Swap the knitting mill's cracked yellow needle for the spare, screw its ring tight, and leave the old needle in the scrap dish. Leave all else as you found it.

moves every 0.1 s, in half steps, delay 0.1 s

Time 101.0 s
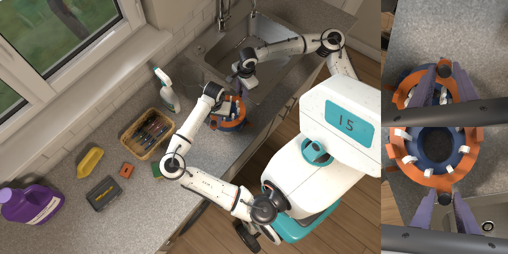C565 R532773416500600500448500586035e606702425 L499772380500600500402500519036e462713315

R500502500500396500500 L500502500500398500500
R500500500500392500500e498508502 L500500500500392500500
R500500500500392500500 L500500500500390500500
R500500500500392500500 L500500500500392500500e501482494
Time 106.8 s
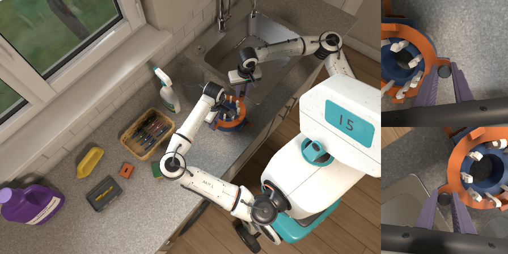C565 R532773416500600500400500492025e606707426 L498773380500600500439500421026e462710314

R500500500500610500500 L500500498500608500500
R500500500500610500500 L500500498500608500500
R500500500500606500500e498486496 L500500498500606500500e500504500
R500500500500570500500 L500500498500572500500
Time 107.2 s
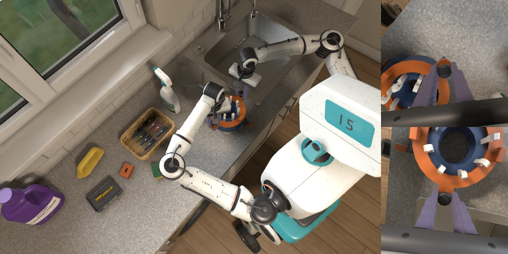C565 R532773416500600500427500569025e606704425 L499773380500600500400500491026e462713315

R500500500500526500500 L500500498500528500500
hold
hold
R500500500500500500510 L500500498500498500510
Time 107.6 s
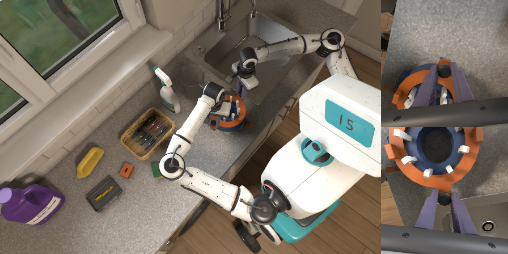C565 R532773416500600500452500588025e606703425 L499773380500600500403500524026e462713315

hold
hold
hold
L500500500
hold
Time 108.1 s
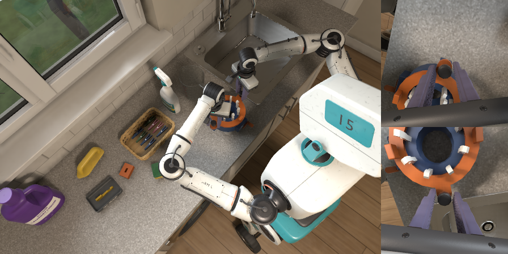C565 R532773416500600500452500588035e606703425 L499773380500600500403500524036e462713315

R500500500500484500500 L500500502500482500500
R500500500500440500500 L500500500500440500500
R500500500500404500500 L500500500500406500500
R500500500500394500500e498510502 L500500500500394500500
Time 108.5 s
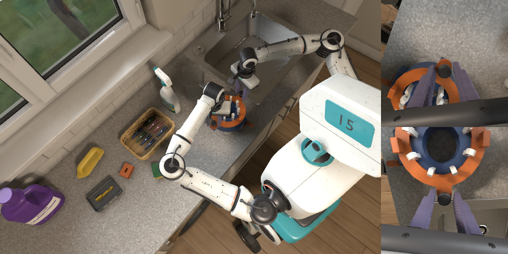C565 R532773416500600500435500576035e606704425 L499773380500600500400500503036e462713315

R500500500500392500500 L500500500500392500500e502486498
R500500500500392500500 L500500500500392500500
R500500500500392498500 L500500500500392500500
R500500500500392498500e496512502 L500500500500392500500
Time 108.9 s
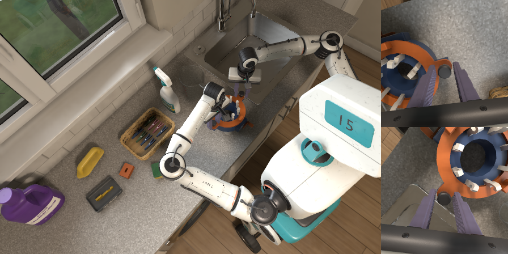C565 R532773416499600500400499504035e607707426 L499773380500600500430500428036e462711315

R500500500500390500500 L500500500500392500500
R500500500500390500500e504508502 L500500500502392500500
R500502500500392500500 L500500500502392500500e501484494
R500500500500392500500 L500500500500392498500
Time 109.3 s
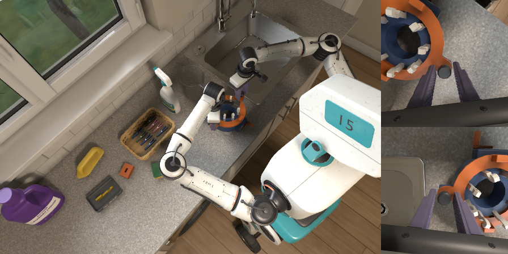C565 R532773416500600500431500428035e606709426 L499773380500600500506500400036e462709314

R500500500500392500500 L500500500500392498500
R500500500502392500500e498504500 L500500500500392500500
R500500500502392500500 L500500500500392500500e504482496
R500500498500392500500 L500498500500392500500
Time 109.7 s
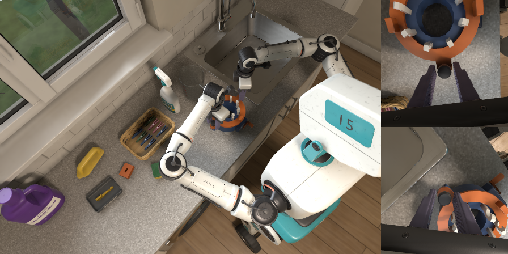C565 R532773416500600500506500400035e606711427 L499773380500600500578500437036e463706314

R500500500500392500500 L500498500500392500500
R500500502500392500500 L500500500500392500500
R500500500500392500500e500502500 L500500500500392500500
R500500498500390500500 L500500500500392500500
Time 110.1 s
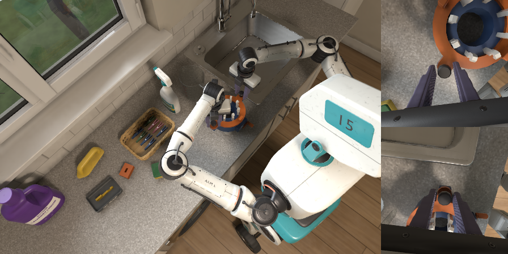C565 R532773416500600500578500438035e606714427 L499773380500600500599500516036e464703313

R500500500500390500500 L500500500500392500500e506480499
R500500500500392500500 L500500500500392500500
R500500500500392500500 L500500500500392500500
R500500500500392500500e498502500 L500500500500392500500
